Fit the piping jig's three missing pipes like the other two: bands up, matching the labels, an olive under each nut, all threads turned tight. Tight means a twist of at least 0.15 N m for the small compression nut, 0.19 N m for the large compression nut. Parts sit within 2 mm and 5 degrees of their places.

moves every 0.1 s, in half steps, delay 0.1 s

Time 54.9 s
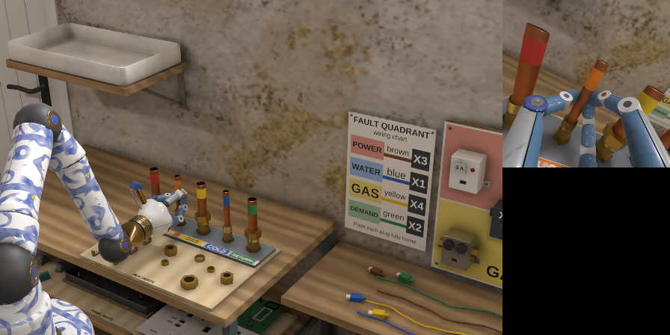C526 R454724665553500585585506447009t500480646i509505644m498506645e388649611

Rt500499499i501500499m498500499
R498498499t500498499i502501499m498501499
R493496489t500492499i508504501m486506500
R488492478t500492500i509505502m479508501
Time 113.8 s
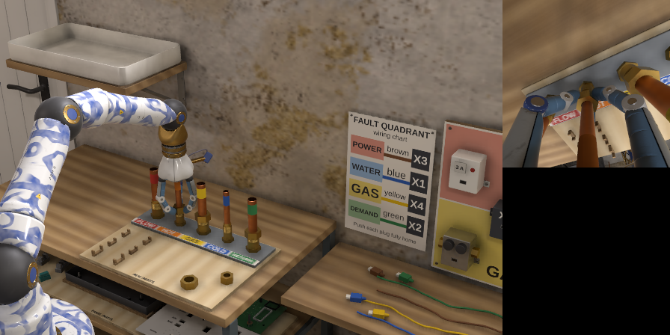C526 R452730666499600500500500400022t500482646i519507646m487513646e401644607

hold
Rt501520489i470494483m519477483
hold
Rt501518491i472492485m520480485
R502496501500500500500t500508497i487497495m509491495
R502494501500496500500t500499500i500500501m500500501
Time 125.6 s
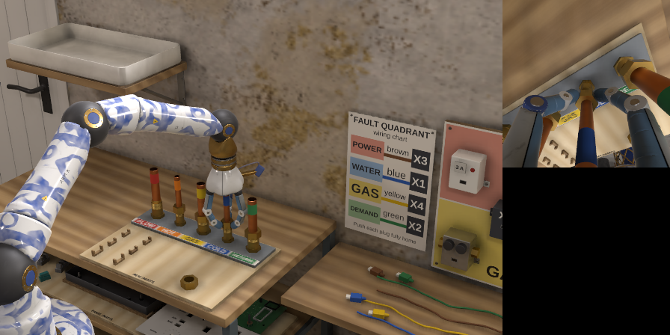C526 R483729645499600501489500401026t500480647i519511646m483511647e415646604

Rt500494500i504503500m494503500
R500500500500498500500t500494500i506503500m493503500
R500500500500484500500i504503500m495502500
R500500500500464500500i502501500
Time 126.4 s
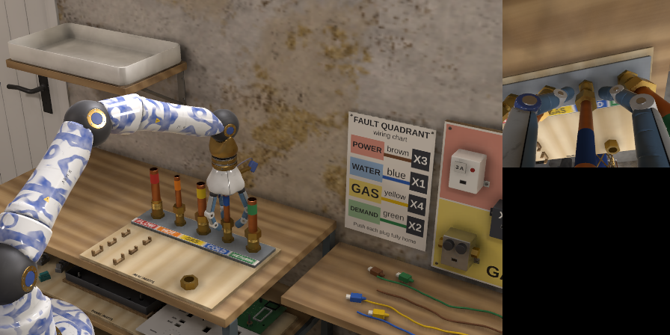C526 R483729645499600500534500406040t500473646i524514646m476514646e417645602

R501500498500386500500
R501500498500384500500
R499498502500384500500
R500498500500386500500
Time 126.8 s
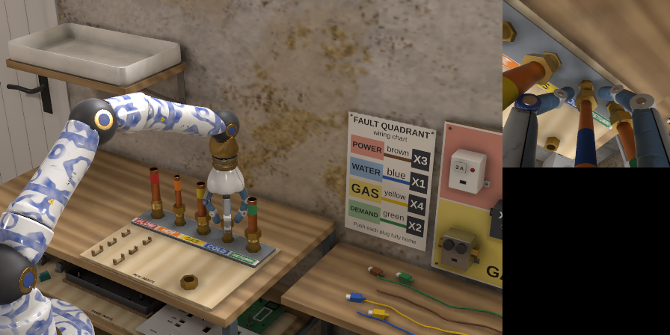C526 R483729645499600500594501465040t500473646i524514646m476514646e421642598

R500500500498386499500
R500500500500384500500
R500500500500384500500
R502500501500386500500
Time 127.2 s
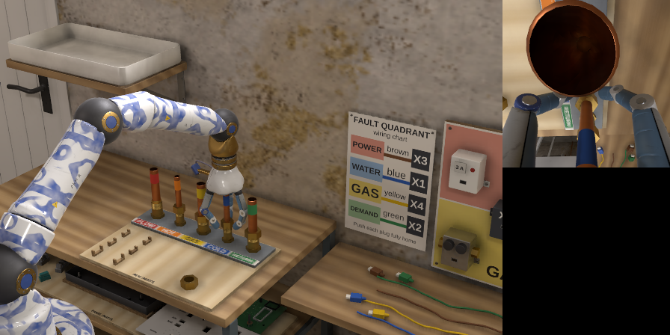C526 R483729645499600499587501549040t500472646i524514646m476514646e424641595

R500500500498386499500e512500491
R500500500498386499500m501500500
R500498500499386502500t500504500i497498500m504498500
R500498500499386502500
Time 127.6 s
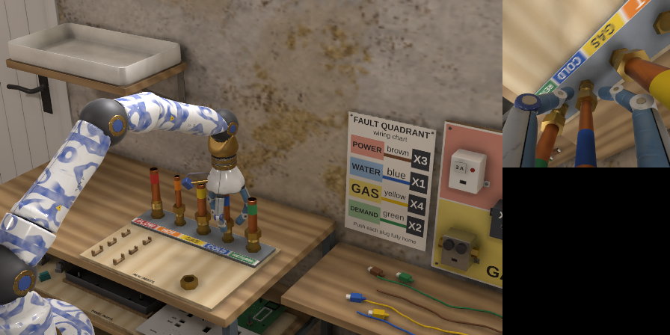C526 R483729645500600499518501598040t500472646i524514646m476514646e427640592

R500500500500386500500t500504500m504498500
R500500500500388500500t500504500i497498500m504498500
R500500500500408500500t500504500m504498500
R499500502500434500500t500504500i497498500m504497500
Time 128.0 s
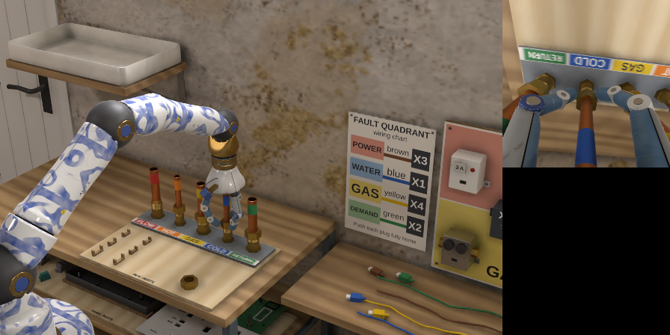C526 R483729645500600499437501578031t500477646i521512646m481512646e432640588

R500498500500464500500t500504500i497498500m504497500
Rt500499500i497498501m504497500
R500500500500512500500t500502499i499500500m503499499
R500500500500534500500t500510495i489494494m513493493
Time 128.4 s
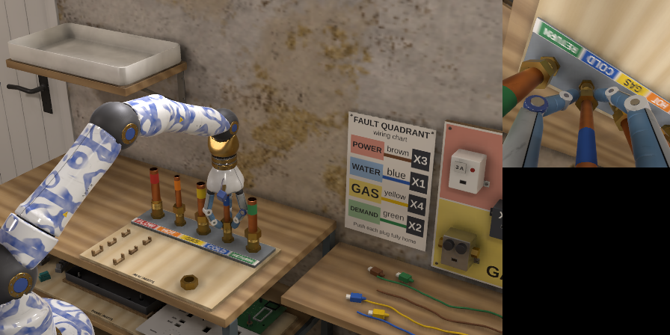C526 R483729645500600499416500554025t500480647i519511647m483510647e433640587

R501500498500564500500t500519491i479489487m522488486
R498500499500594500500t500522489i474486483m526484482
R498498499500610500500t500520490i475486484
R498498499500614500500m524484483
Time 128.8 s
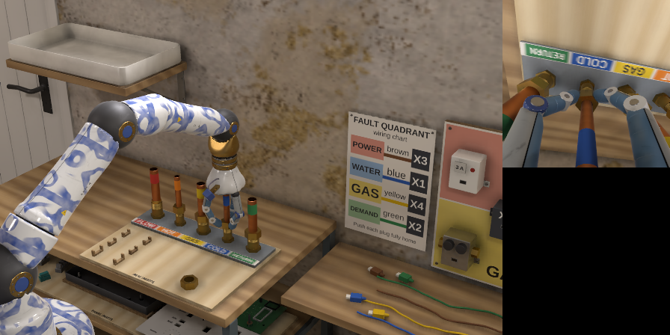C526 R483729645500600499449501586022t500482646i517510646m485510646e431640588

R500498500500616500500
R500498500500616500500
R500498500500616500500e477504521
R498498499500616500500
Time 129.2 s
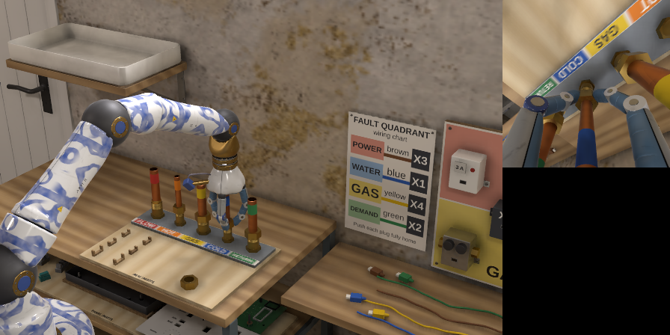C526 R483729645499600499533502594022t500482646i517509646m485509646e428641592

R497496501501616498500
R500496500501616498500
R500496500500616500500
R500496500500616500500
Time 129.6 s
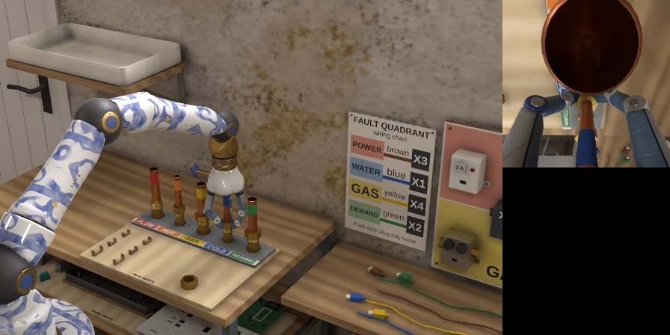C526 R483729645499600499594501534022t500482646i517510646m485509646e423641596

R499496502501616498500
R499496502501616498500
R500496500500616500500
R500496500500616500500
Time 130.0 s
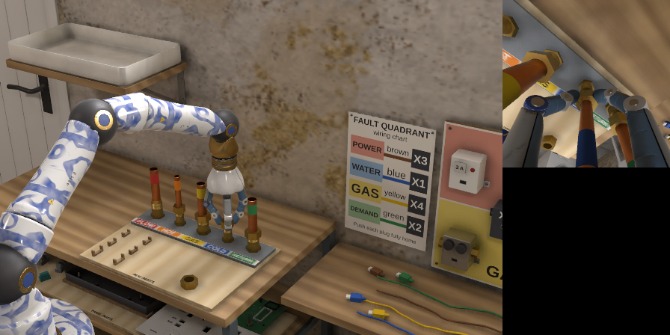C526 R483729645499600500587501450022t500482646i517510646m485509646e420643599

R500496500501614498500
R500496500501612498500t500518491i478488486m522485485
R500496500500592500500t500508497i489494495m511493495
R500496500500566500500t500499500i500500501m500500501e487510513
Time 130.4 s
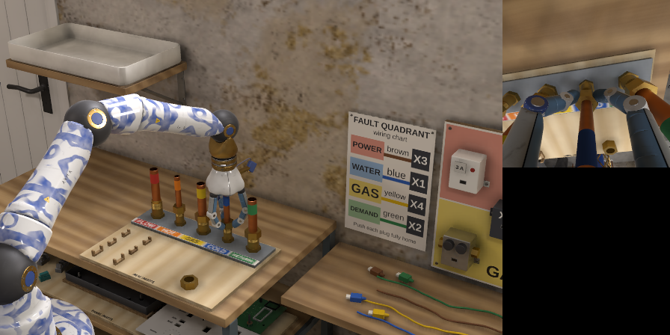C526 R483729645499600500518501402022t500482646i517510646m485509646e416645602

R500496500500538500500t500499500i501500500m499500500
Rt500499499i501501499m499500499
Rt500498500i501501499m498500499
Rt500496500i503502499m497501499
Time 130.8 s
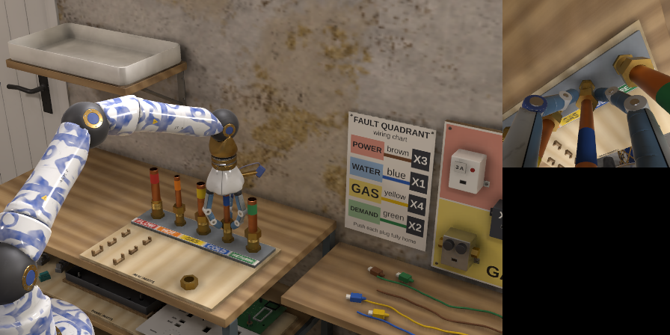C526 R483729645499600501485500401026t500480646i519511646m483511647e415646604

Rt500493500i506503500m493504499
R500500500500490500500i504503501m494503500
R500500500500470500500
R500500500500442500500
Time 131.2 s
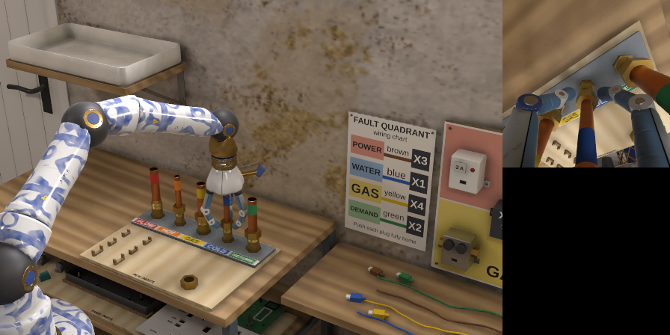C526 R483729645499600500488500401038t500473646i523513646m477513646e415646604

R501500498500412500500
R501500498500394500500
R500500500500386500500
R500498500500384500500
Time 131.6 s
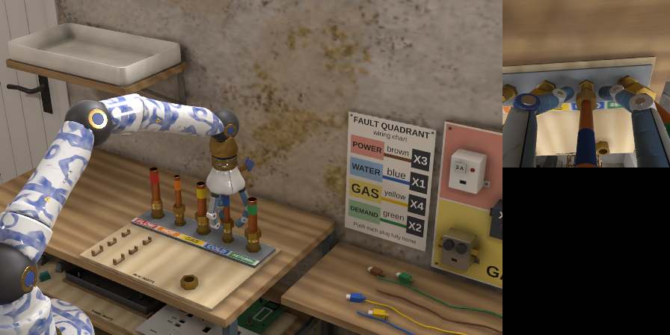C526 R483729645499600500547501412040t500472646i524514647m476514646e418644601

R501498498500384500500
R498500499500384500500t500499501
R500500500500382500500
R500500500500384500500
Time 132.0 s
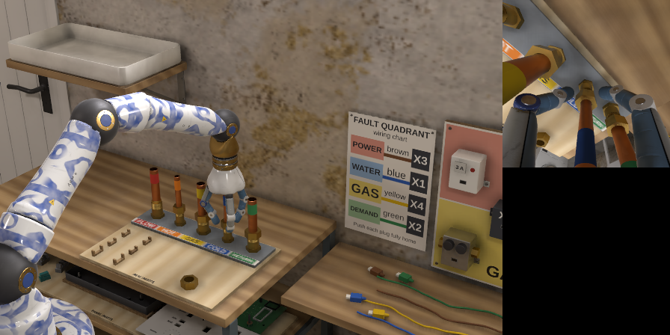C526 R483729645499600500598501480040t500472646i524514647m476514646e421642598

R500500500500384500500
R500498500500384500500e512496489
R502498501500384500500
R500500500500384500500
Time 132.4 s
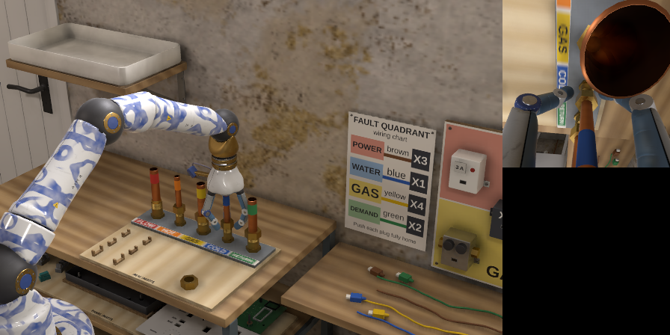C526 R483729645499600499578501563040t500472647i524514647m476514646e425641594

R500500500500384500500
R500500500500384500500t500506500i496497500m504498500
R500500500500384500500
R500500500498386499500t500506500i495497500m504498500
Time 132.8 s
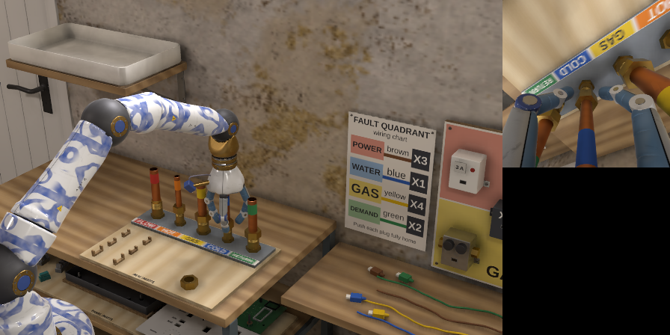C526 R483729645500600499500501600039t500473647i523514647m476514647e429640591

R500500500498386499500t500506500i495497500m504498500
R500500500500402500500t500501500i495497500m504498500
R500500500500428500500i500500499m504497500
R500500500500456500500i501500499m504497500
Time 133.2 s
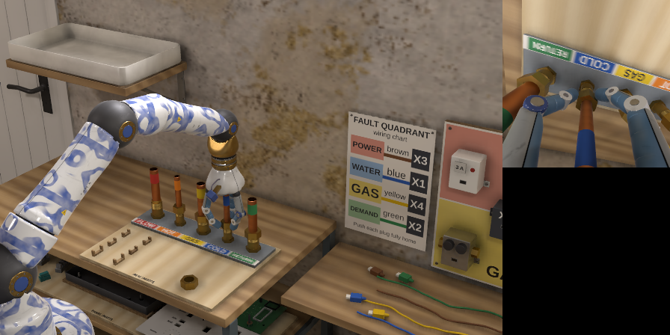C526 R483729645500600499427501568027t500479647i519511647m481511647e432640587

Rt500505498i494496497m504498498
R500498500500508500500t500513495i484490493m513493493
R498498499500530500500t500518492i477487488m520489488
R500498500500558500500t500515493i480489489m518490489
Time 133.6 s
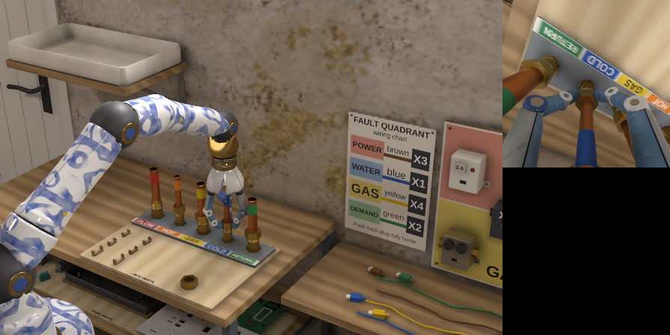C526 R483729645500600499417501555024t500481646i518510646m484509646e433640587

R500498500500588500500t500515493
R500498500500608500500t500515492i479488488m519489488
R500498500500616500500t500518491i477487486m521488487
R500498500502616501500t500520490i474486484m523486485
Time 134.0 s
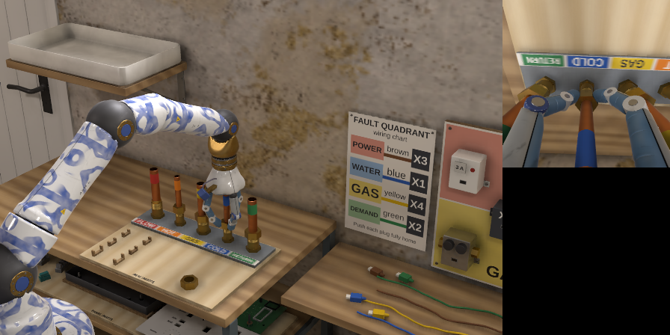C526 R483729645500600499463501593022t500481646i517510646m484509646e431640589

R500498500501616498500t500520489i473485483m524486484
R500498500500616500500e476504520
R500498500500616500500
R500496500500616500500
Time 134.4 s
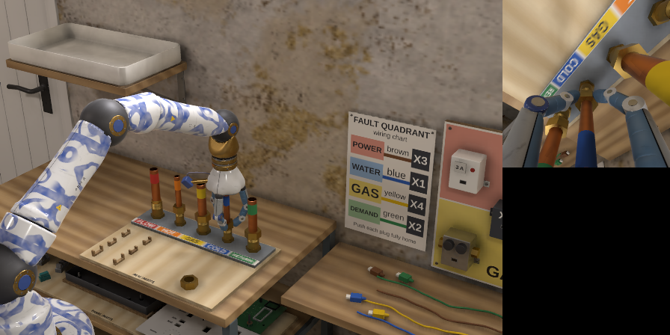C526 R483729645499600499548502587021t500482646i516510646m484509646e427641593

R500496500500618500500
R500496500501618498500
R500496500501616498500
R500496500500616500500
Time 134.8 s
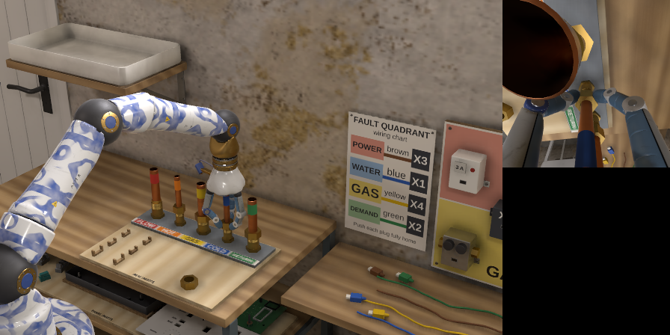C526 R483729645499600499598501517021t500482646i516510646m484509646e423642597

R500496500500616500500
R500496500500616500500
R498496499500616500500
R500496500500616500500
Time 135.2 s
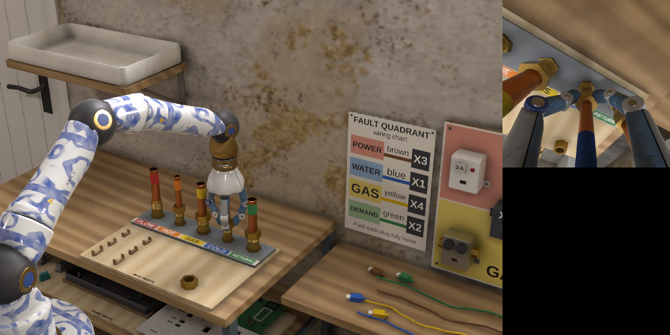C526 R483729645499600500576501435021t500482646i516510646m484509646e419644600

R500496500500614500500
R500496500500598500500t500511495i486492492m513493493e479514518
R498496499500572500500t500499500i500499500m501500500
R498496499498542499500i501500500m499500500
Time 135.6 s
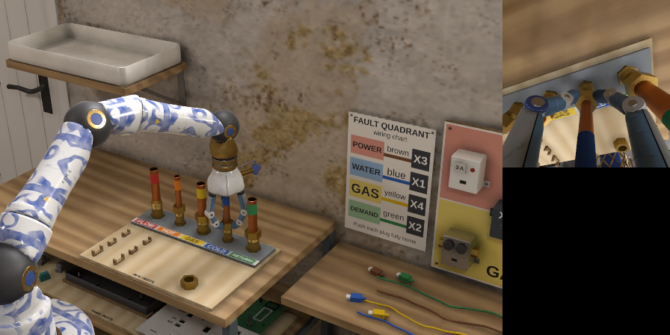C526 R483729645499600501504501400022t500482646i516510646m484509646e416646603

R500496500500518500500t500499500i501501500m499500500
R500498500500504500500t500499499i500501499m498500499
Rt500498499i501501499m498501499
Rt500492500i506504500m494503500
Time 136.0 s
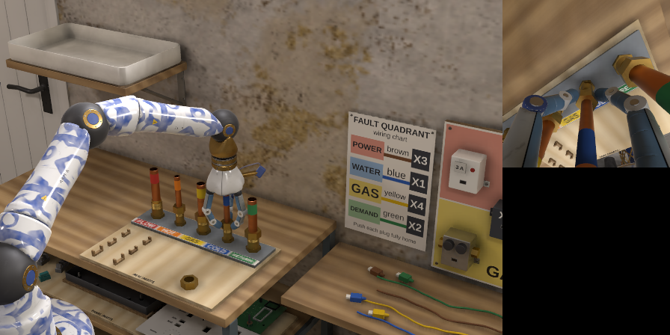C526 R483729645499600501484500401027t500479646i519511647m482510646e415647604

R498500499500496500500t500493501i506503500
R500500500500478500500
R500500500500456500500i501500500
R501500498500428500500
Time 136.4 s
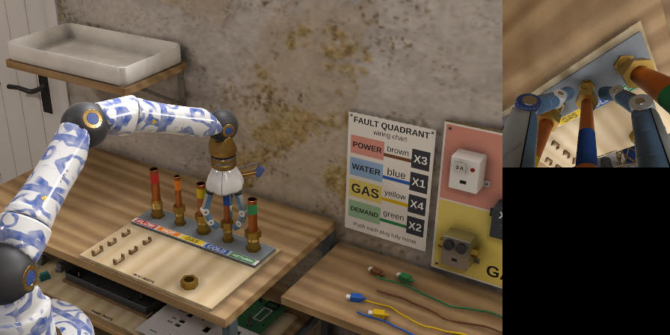C526 R483729645499600500492500400039t500472647i524514646m476513646e415647604

R501500498500406500500m500501500
R501500498500394500500
R500500500500390500500
R500498500500390500500
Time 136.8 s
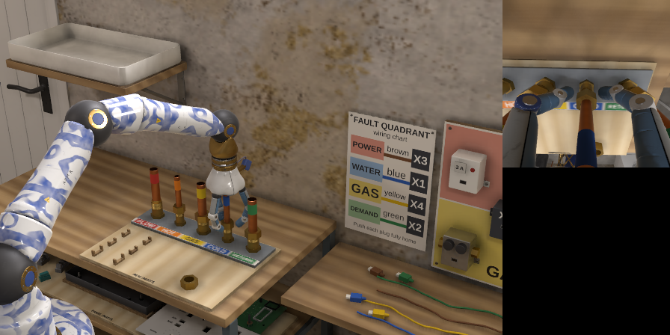C526 R483729645499600500554501416040t500472647i524514647m476514646e418644601

R500498500500390500500
R499500502500390500500
R500500500500390500500
R501500498500390500500
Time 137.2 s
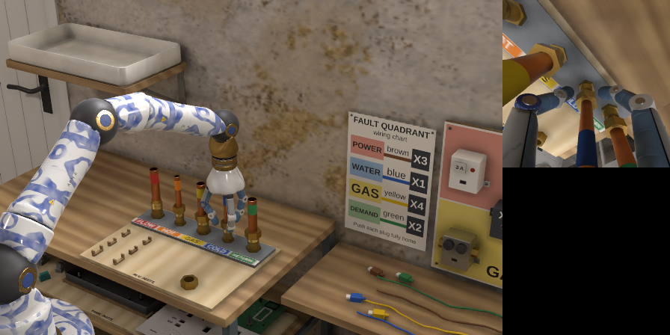C526 R483729645499600500599501484040t500472647i524514646m476514646e421642598

R501500498500390500500
R500498500500390500500
R502498501500392500500
R502500501500390500500
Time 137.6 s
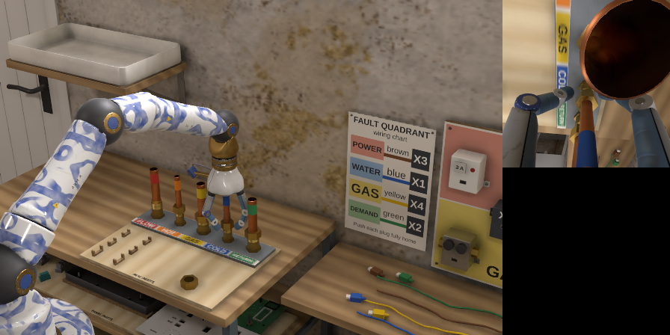C526 R483729645499600499578501563040t500472647i524514646m476514646e425641594

R500500500498390499500e511498490
R500500500498390499500
R500500500500390500500
R500500500500390500500
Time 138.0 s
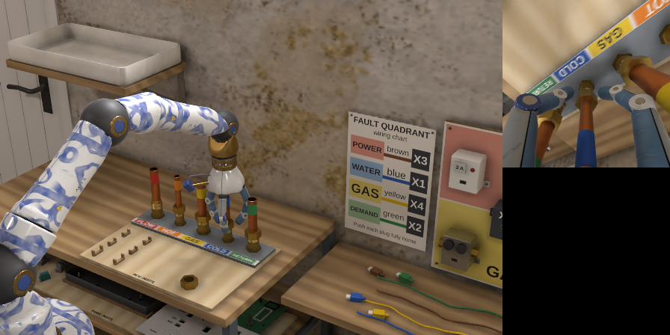C526 R483729645500600499506501600040t500472647i524514646m476514646e428640591

R498500499500390500500
R497500501500390500500
R500500500500390500500t500504500i497499500m503498500
R500500500498390499500t500505500i496498500m504497500
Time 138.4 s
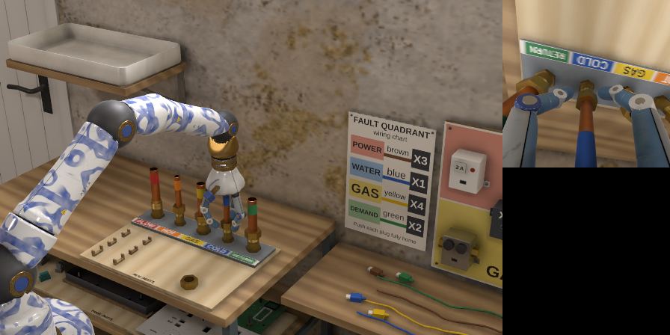C526 R483729645500600500430500571040t500472647i524514646m476514646e432640587

R501500498498392499500t500505500
R498500499500392500500t500505500i496497500m504497500
R498500499500400500500t500505500i496497500m504498500
R500500500500422500500t500501500i496497500m504498500
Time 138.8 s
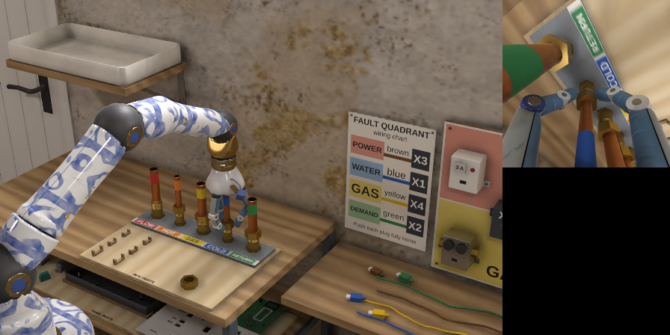C526 R483729645501600500400501497030t500477647i520512647m480511647e436640584

R500500500500448500500i495497500m505498500
R500500500500474500500t500506498i494497498m506497498
R500500500500498500500t500514494i485491491m515492492
R500500500500522500500t500517492i481488488m519489488
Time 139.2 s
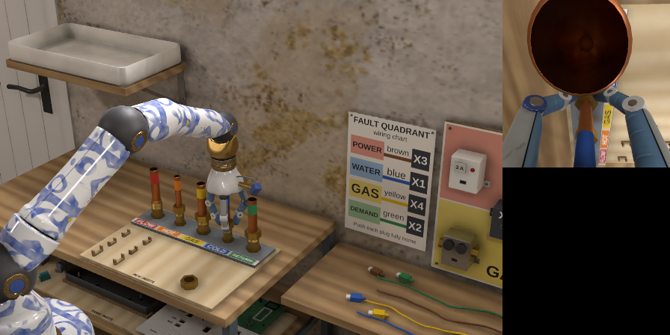C526 R483729645501600500410500456025t500479647i517510647m483510647e438640582

R500498500500548500500
R500498500502578501500t500515493
R500498500502602501500t500516493i480489488m519489489e478496520
R500498500500614500500t500518491i478487486m521488487
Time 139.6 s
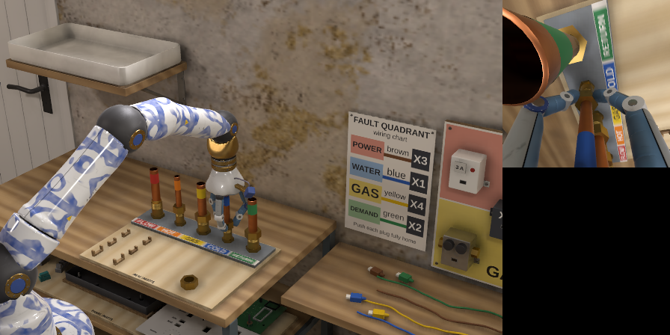C526 R483730645500600500401500489022t500481646i517510646m484509646e437640583

R500498500500618500500t500520490i475486484m523486485
R500498500500618500500t500521489i474485483m524486483
R500498500500618500500i474486483
R500498500500618500500t500520489
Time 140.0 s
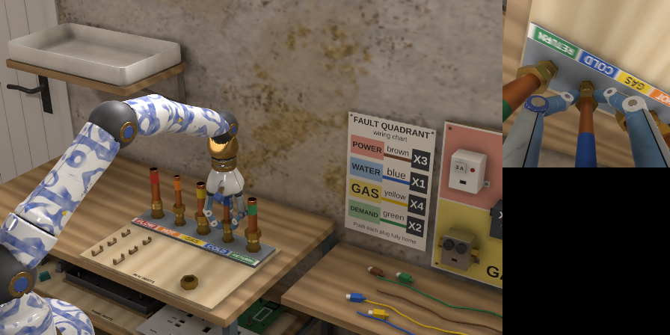C526 R483730645500600499428501570022t500482646i516510646m484510646e432640588

R500496500500618500500
R500496500500618500500
R500496500502618501500
R500496500503616499500
